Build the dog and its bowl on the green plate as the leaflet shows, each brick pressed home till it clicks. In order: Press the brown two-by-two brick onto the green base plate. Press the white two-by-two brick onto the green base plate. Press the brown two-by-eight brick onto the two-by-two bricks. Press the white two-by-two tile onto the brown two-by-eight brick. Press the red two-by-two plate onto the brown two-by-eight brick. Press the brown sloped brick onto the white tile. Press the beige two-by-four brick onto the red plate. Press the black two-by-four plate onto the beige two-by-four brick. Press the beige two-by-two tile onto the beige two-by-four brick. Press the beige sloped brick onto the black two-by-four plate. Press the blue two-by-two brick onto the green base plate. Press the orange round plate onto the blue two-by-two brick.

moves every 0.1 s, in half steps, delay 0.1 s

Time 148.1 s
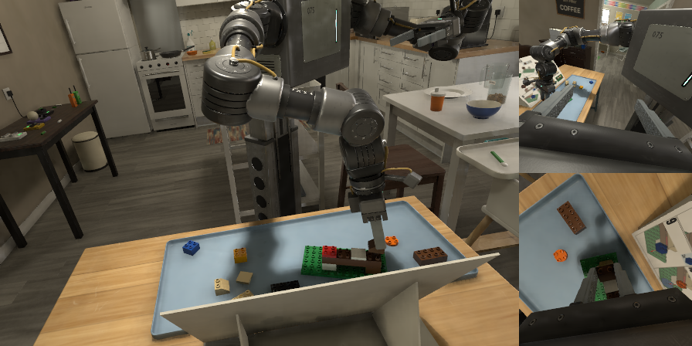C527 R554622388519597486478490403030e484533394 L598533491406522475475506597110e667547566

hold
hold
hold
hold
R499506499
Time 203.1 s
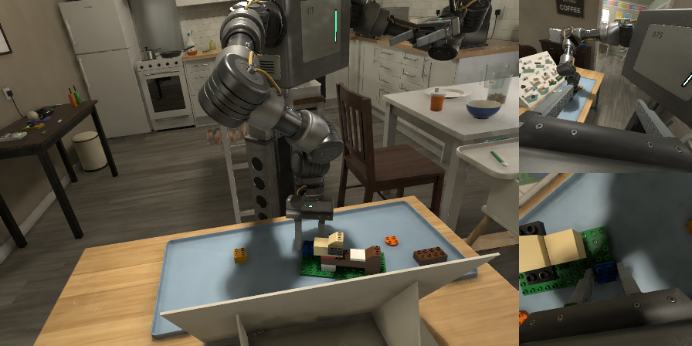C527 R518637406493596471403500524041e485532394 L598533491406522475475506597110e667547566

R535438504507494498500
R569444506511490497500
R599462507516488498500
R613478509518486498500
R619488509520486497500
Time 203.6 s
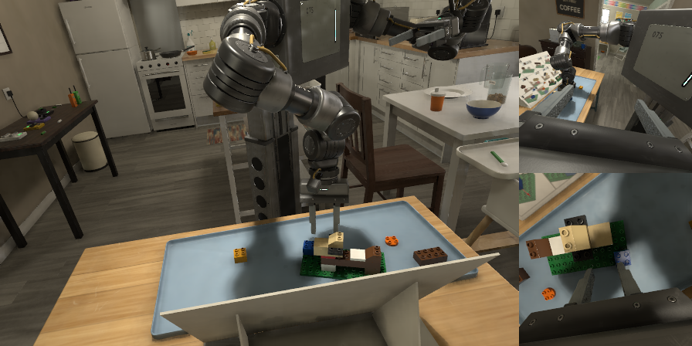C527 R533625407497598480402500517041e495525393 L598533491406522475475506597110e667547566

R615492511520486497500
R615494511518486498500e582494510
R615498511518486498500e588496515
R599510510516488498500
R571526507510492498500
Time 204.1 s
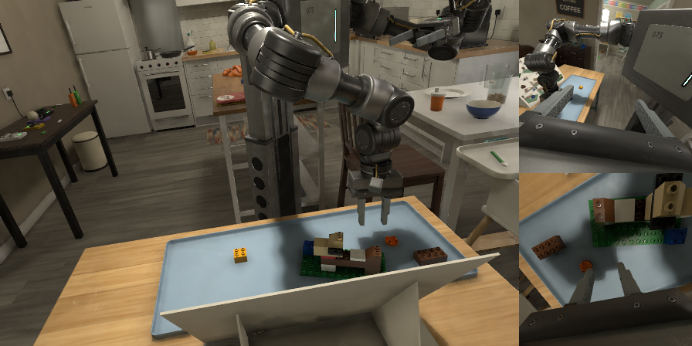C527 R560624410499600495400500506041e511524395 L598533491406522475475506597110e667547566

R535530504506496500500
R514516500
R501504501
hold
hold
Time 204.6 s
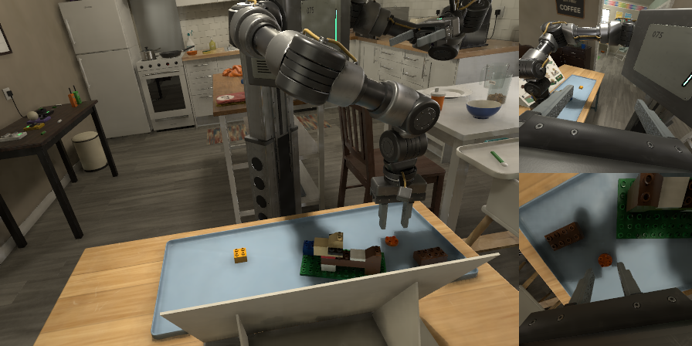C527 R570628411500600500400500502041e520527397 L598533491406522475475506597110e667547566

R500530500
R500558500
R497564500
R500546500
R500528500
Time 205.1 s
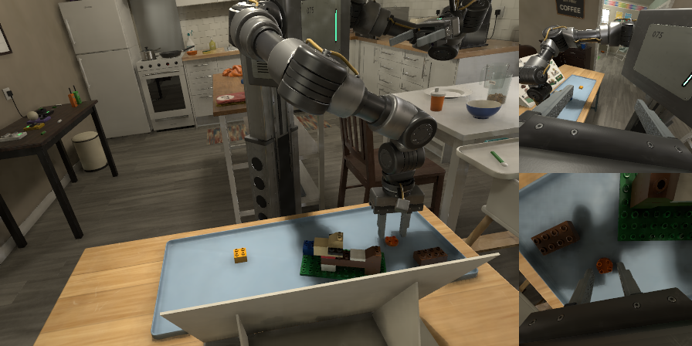C527 R570637411499600500400499502041e521533399 L598533491406522475475506597110e667547566

hold
R500502500
hold
R500500500499500499480
hold
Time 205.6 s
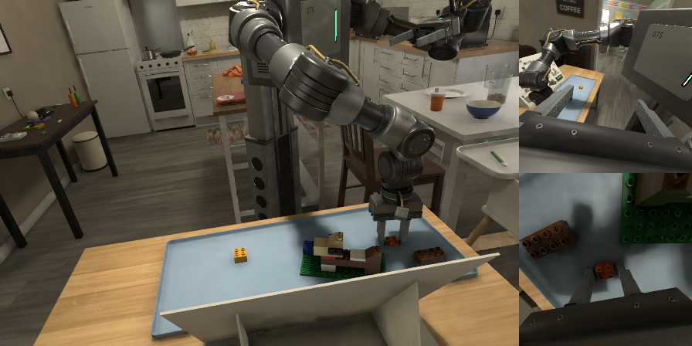C527 R570641411500600500400500502041e521536400 L598533491406522475475506597110e667547566

R499500501500500500500
hold
hold
hold
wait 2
R496472499500502500500
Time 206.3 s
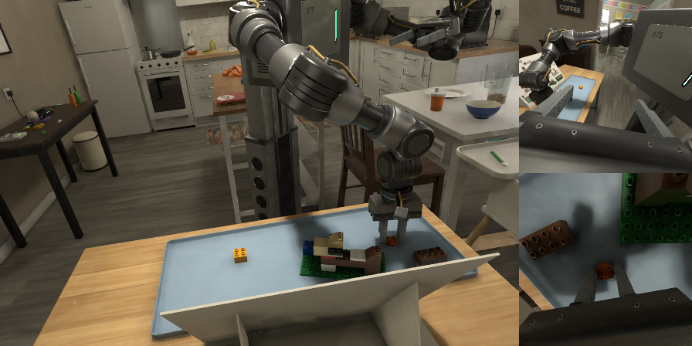C527 R570641411500600500400500502030e521536400 L598533491406522475475506597110e667547566

R487444499501504499500
R459434496503506497500
R426446496504508496500e415460470
R407464493506510494500
R398480493506512494500
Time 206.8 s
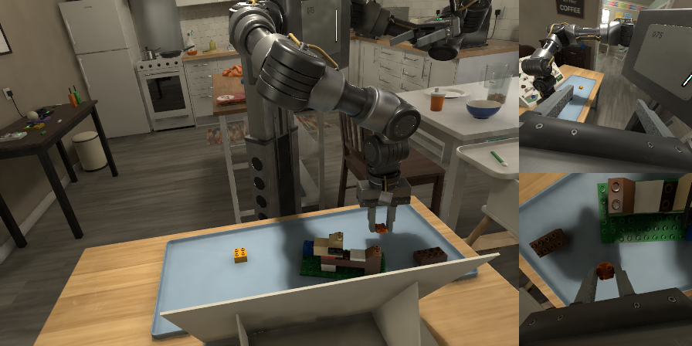C527 R557628410503600502400503508030e505527394 L598533491406522475475506597110e667547566

R397490492506512494500
R397492492506512494500
R397492492506512494500
R397494492506512494500
R397502492506512494500
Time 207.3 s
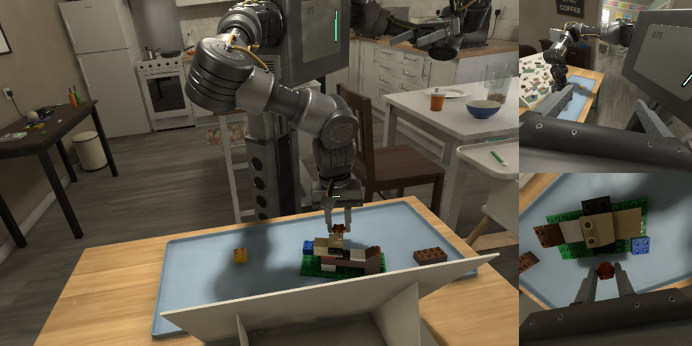C527 R531626408509599505402508519030e473525394 L598533491406522475475506597110e667547566

R407512493504510496500
R438524495503506497500
R472528498501504499500
R493520499
R500508500
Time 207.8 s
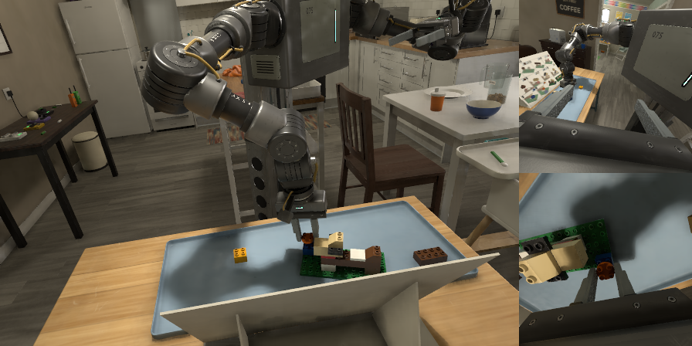C527 R517630407512599507404510524030e459525398 L598533491406522475475506597110e667547566

hold
hold
hold
R500506500
R501512499e508500497
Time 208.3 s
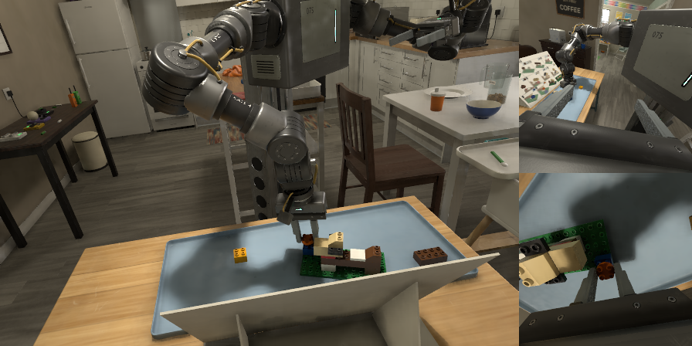C527 R517631407512599507404510524030e459525398 L598533491406522475475506597110e667547566

R501514499500502500500
R501508499
R500504503
R503502503
R504502504
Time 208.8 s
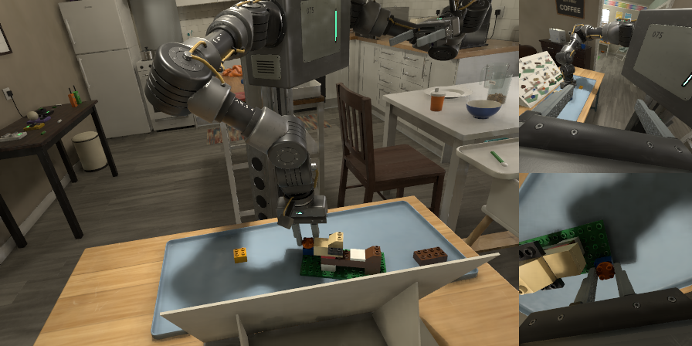C527 R517633407512599507404510525030e461526398 L598533491406522475475506597110e667547566

R506502503
R504502504497500506500
R503502503493500510500
R503504503490500516500
R501504501489500517500
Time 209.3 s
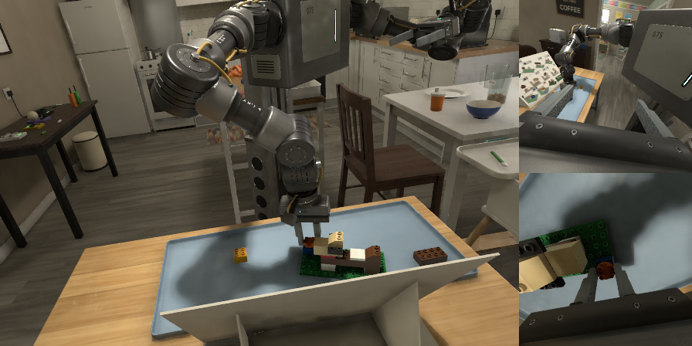C527 R518634408506600503403505525030e466527396 L598533491406522475475506597110e667547566

R503504500493498513500
R501506499
R500512500499500501500
R500518500
R500518500
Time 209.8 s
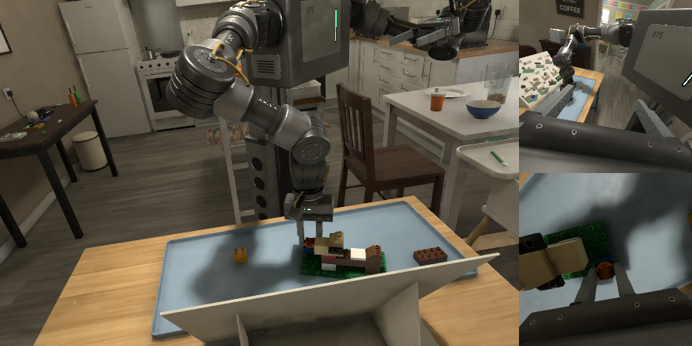C527 R519634408500600499403500525031e471528395 L598533491406522475475506597110e667547566

R500514500
R500508500
R500504500
R500502500
hold
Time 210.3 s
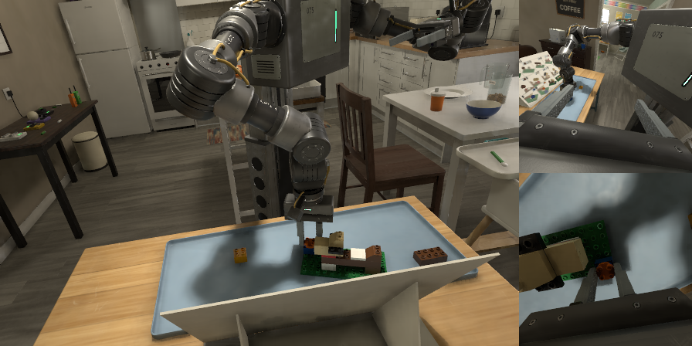C527 R519634408500600499403500525030e471528395 L598533491406522475475506597110e667547566

hold
R500500500
hold
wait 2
R500500500500500500511
hold
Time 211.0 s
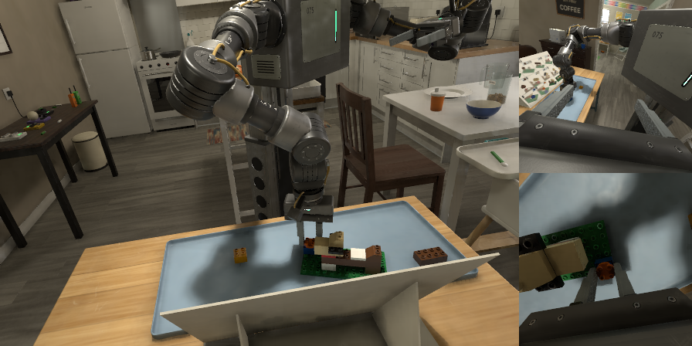C527 R519634408500600499403500525030e471528395 L598533491406522475475506597110e667547566

hold
hold
R500498500
R500478500497500500500
R499452496493500502500
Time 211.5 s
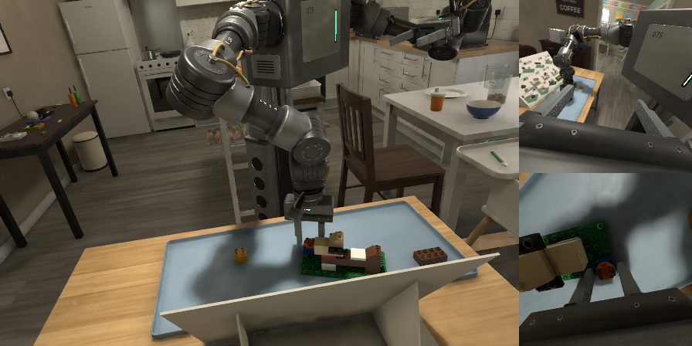C527 R519633408500600499403500525041e471527395 L598533491406522475475506597110e667547566

R494430492485500505500
R487420487473500508500
R478420482468500508500e514462494
R471424475466500509500e525452491
R468436472472500509500e522450491
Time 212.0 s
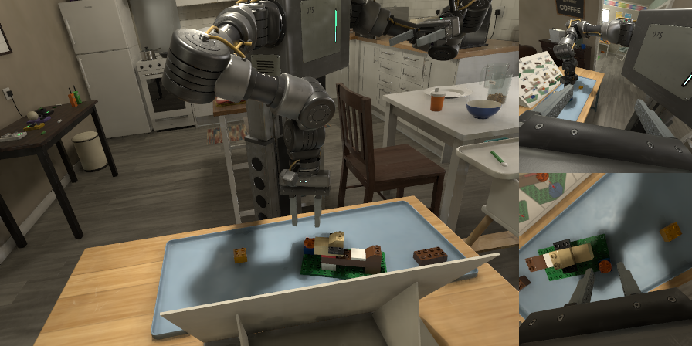C527 R515614404495597477403501524041e472518394 L598533491406522475475506597110e667547566

R470448474476500507500e523454494
R478468482e513466496
R490486493494500503500e507486498
hold
hold
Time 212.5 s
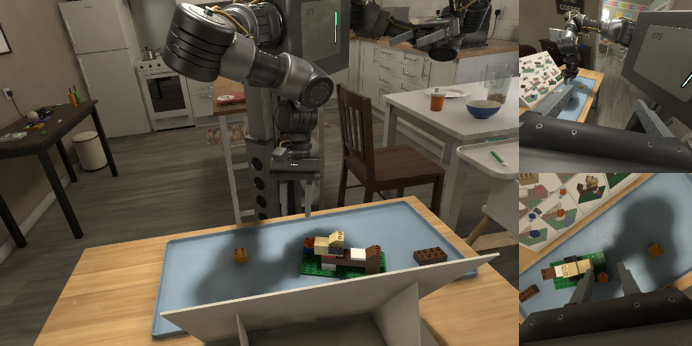C527 R510606400492594467403500524041e474511393 L598533491406522475475506597110e667547566

hold
hold
hold
hold
hold
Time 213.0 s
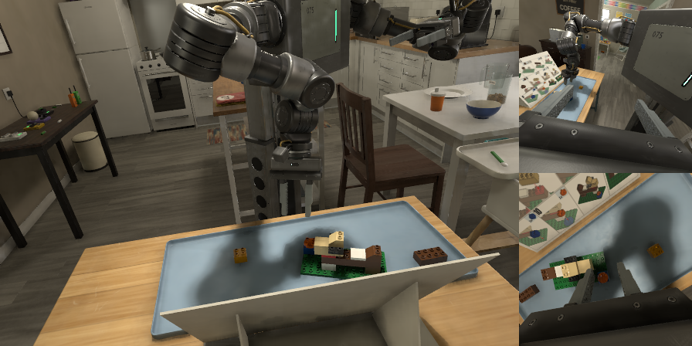C527 R510607400492594467403500524041e474511393 L598533491406522475475506597110e667547566

hold
hold
hold
hold
hold
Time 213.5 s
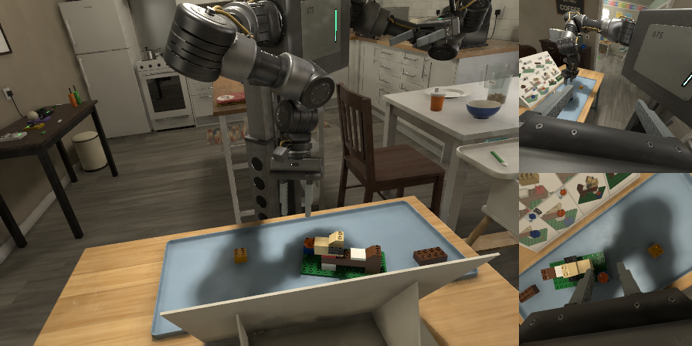C527 R510607400492594467403500524041e474511393 L598533491406522475475506597110e667547566

done
